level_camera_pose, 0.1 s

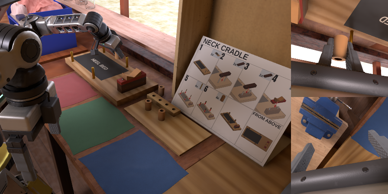R -191 361 358, 0 100 0, 8 0 100, 110. L -112 483 1055, 38 82 43, -75 0 66, 23. Base. Camera 1517, 1 56 83, 100 -1 0
R452590339500600500508500600110 L472621514538582543425500566023 B500500500

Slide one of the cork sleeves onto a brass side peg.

L469621518538582544424500565000
